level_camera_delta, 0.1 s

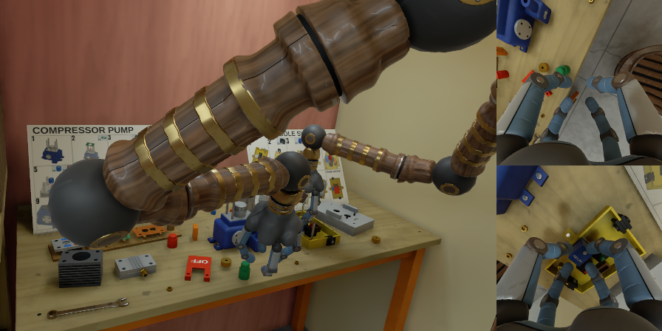R 234 531 1201, -2 100 1, 87 2 49, 41, tips 0 -30 178, 30 0 178, 0 30 179, -30 0 179. L 96 493 843, -7 93 35, 99 2 14, 43, tips 0 31 178, 31 0 179, 0 -31 179, -31 0 179. Camera 601, 3 29 96, 99 -11 0

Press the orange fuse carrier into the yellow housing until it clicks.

R491468481502493502494t500501500i499500500m500499500r501500500 L500500500500500500501t500500500i500500500m500500500r500500500
